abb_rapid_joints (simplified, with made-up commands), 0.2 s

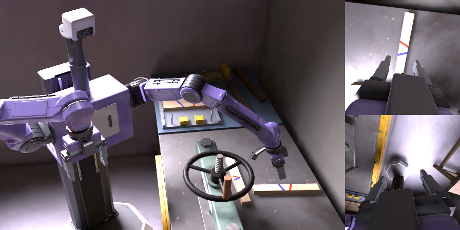R joints 152 31 55 82 3 -127 84, 470 -187 460, 0 0 -100, 0 -100 0, 94. L joints 118 16 -26 60 22 -48 36, 618 565 124, 20 28 -94, 80 -60 -1, 64. Torso joints 644. Base. Camera 1263 -466 1197, -66 49 -57, 60 80 -1
T_ROB_R: MoveAbsJ [151.8,31.4,54.7,82.4,3.4,-126.9,84.5], v10, fine, tool0;
T_ROB_R: g_MoveTo 94.0;
T_ROB_L: MoveAbsJ [117.8,15.7,-26.5,59.5,21.8,-48.1,36.3], v10, fine, tool0;
T_ROB_L: g_MoveTo 63.7;
Set_torso [643.6];
Set_base [0.0,0.0,0.0];

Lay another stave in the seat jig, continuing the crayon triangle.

T_ROB_R: MoveAbsJ [151.8,31.3,54.7,82.3,3.4,-126.9,84.5], v10, fine, tool0;
T_ROB_L: MoveAbsJ [112.4,16.9,-24.6,57.4,21.9,-44.3,35.3], v150, fine, tool0;
